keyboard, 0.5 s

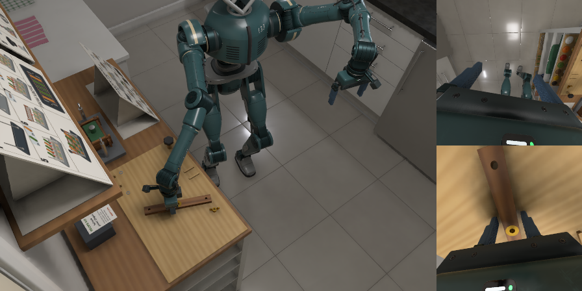R -175 1378 702, 0 100 0, -22 0 98, 48. L 468 1012 952, 0 100 0, -94 0 -35, 110. Base. Camera 1403, 1 81 59, 100 -1 0

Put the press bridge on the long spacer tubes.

R> x40
